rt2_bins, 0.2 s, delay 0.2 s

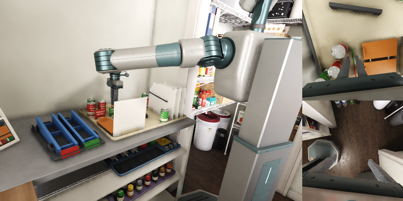R 278 -497 143, 0 0 -100, 0 -100 0, 128. L 559 523 91, 0 0 -100, -94 -33 0, 22. Base. Camera -527 752 467, 87 -40 -29, -39 -92 10

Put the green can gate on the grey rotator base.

0 128 128 128 128 128 128 0 128 128 123 128 128 128 210 128 128 128
